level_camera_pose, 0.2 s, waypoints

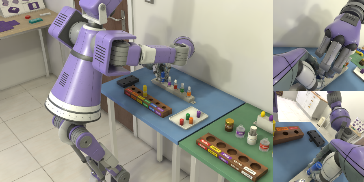R 125 959 1817, -1 100 0, -90 -1 43, 21, tips 15 29 124, 24 65 125, 6 65 125, -10 41 66. L 123 999 1823, 24 53 -81, -96 0 -28, 14, tips 15 -30 124, 24 -59 125, 6 -59 125, -10 -43 56. Base. Camera 1868, -2 51 86, 100 3 0
R531740704499600500410499543021t500500500i500500500m500500500r500500500 L531750706524553419404500472014t500500500i500500500m500500500r500500500 B500500500

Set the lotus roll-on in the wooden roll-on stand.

R531740704500600500410500543021t499500500m500499500r500500499 L531750706524553419404500472000t501489497i499507497m500505498
